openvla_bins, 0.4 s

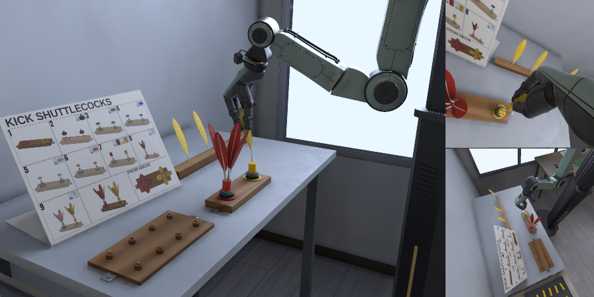R 63 -68 1261, 20 98 8, -62 6 78, 0, tips 20 46 149, 31 62 151, 8 62 150, -13 52 67. Base. Camera 1344, 1 -95 -31

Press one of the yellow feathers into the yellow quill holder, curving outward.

124 125 119 127 73 109 0 128 123 129 128 131 129 128 130 129 128 127 130 128 128 128
